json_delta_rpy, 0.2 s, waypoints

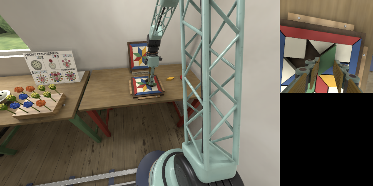R 705 10 72, -18 1 -98, -98 0 18, 37. Base. Camera 58 200 652, 66 -9 -75, -13 -99 0

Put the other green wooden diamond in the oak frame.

{"arm": {"position": {"x": 0.5, "y": 0.7, "z": 0.2}, "rotation": {"roll": -0.6, "pitch": 0.0, "yaw": 0.1}, "grip": 0.16}, "base": {"forward": 0.0, "left": 0.2, "turn_left": 0.0}}
